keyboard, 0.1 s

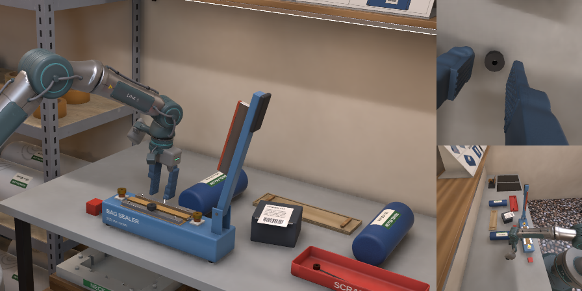R -147 807 1807, -10 99 6, -82 -12 55, 38. Base. Camera 854, 1 34 94, 100 -4 0

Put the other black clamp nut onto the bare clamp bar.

> f1
